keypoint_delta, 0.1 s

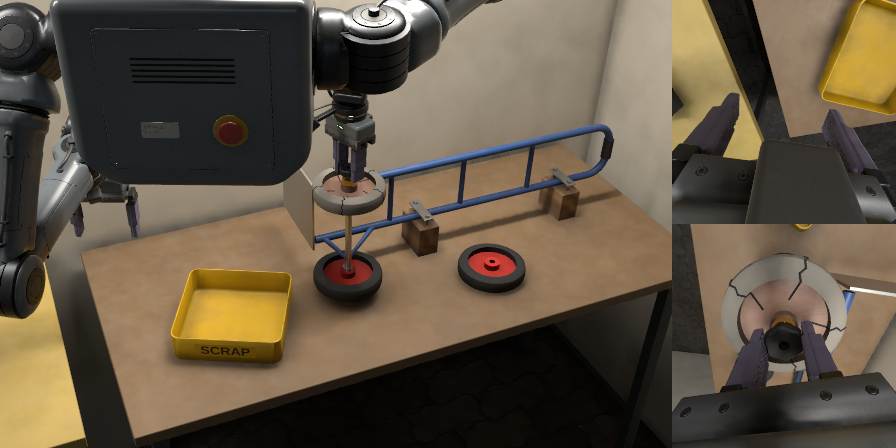R 30 933 1493, 0 100 0, -66 0 75, 38. L -426 971 1347, 0 100 0, 100 0 -1, 94. Base. Camera 1242, 0 58 81, 100 0 0

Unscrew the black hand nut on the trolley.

R500500500510500489490500511 L500500500 B500500500
